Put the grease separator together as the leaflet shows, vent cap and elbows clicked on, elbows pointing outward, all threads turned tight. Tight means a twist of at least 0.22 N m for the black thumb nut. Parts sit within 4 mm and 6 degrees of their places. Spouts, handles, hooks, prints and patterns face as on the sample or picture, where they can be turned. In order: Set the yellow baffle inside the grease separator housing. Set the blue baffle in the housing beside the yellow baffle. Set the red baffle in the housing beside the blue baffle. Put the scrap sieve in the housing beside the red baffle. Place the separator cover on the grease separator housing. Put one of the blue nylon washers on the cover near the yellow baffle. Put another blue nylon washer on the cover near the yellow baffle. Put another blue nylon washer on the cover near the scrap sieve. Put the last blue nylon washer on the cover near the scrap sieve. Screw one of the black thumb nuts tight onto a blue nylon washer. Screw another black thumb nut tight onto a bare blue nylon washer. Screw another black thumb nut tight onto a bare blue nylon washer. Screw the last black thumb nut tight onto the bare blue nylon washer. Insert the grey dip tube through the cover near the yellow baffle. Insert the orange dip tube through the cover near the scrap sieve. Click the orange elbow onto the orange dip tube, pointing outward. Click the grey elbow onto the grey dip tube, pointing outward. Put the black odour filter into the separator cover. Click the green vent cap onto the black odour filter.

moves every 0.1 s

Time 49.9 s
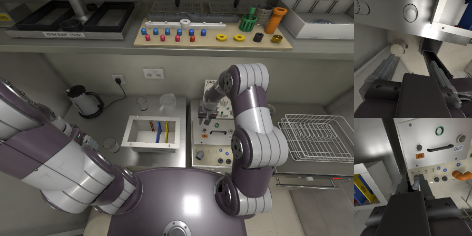C557 R542679361499600500600501496033e545566321 L401643305501600500600499498094e441537275

R558500508
R557500508
R557499508
R558499508
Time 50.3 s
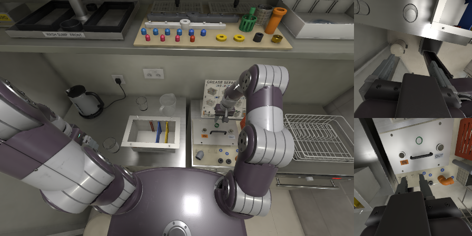C557 R566679365499600500600501496033e559568322 L401643305501600500600499498094e441537275

R558499508
R558499508
R557499507
R558499508
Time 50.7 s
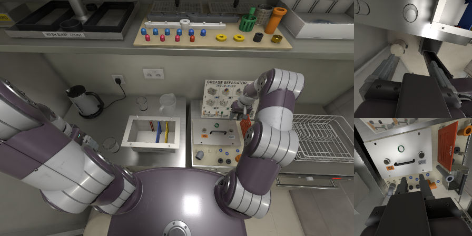C557 R589679368499600500600501496033e572573323 L401643305501600500600499498094e440537275

R557500508501501499500
R558503508
R556507507
R548517506
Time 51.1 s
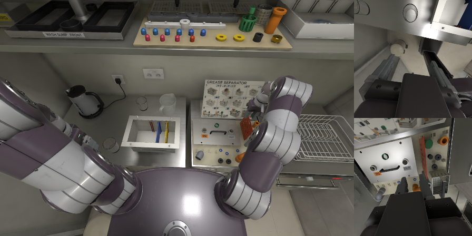C557 R613680372499600500600501496033e584583323 L401643305500600500600500498094e440537275

R538527505
R522532503
R508530500
R501518500
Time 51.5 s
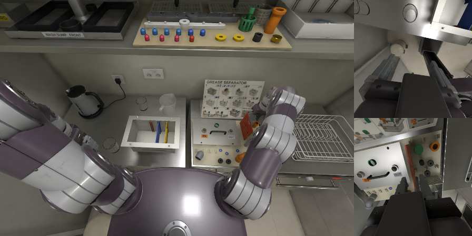C557 R623692373499600500600501495033e590597325 L401643305500600500600500498094e440537274

R499506499
hold
hold
hold
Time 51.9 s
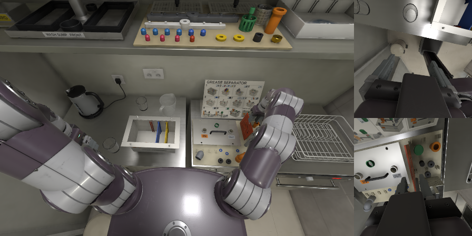C557 R623694374500600501600500495033e591598326 L401643305500600500600500498094e440537275

hold
hold
R499499499
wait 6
R497511499
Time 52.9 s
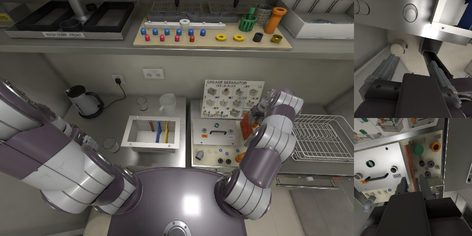C557 R623694374500600501600500495033e591598326 L401643305500600500600500498094e440537274

R496523499499500500500
R497529498
R499529499
R499528499
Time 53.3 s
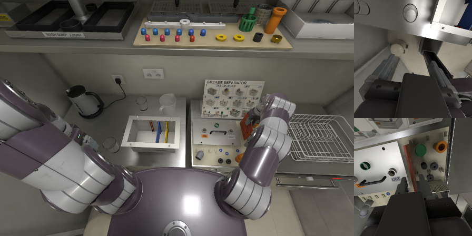C557 R622703374499600499600500496033e591607327 L401643305500600500600500498094e440537274

R499524499
R499514499
hold
hold
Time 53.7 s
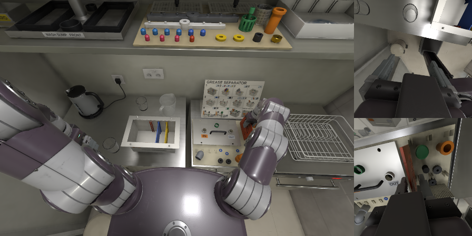C557 R622712374500600500600500495033e591613327 L401643305500600500600500498094e440537274

hold
hold
R500499499500500500467
hold
hold
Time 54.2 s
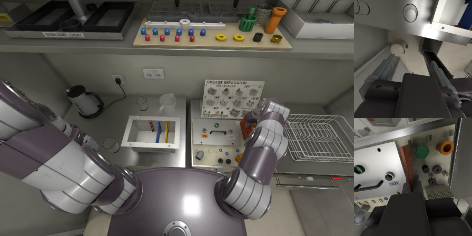C557 R622712374500600500600500495008e591613327 L401643305500600500600500498094e440537274

hold
hold
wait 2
R499487499
R499475499
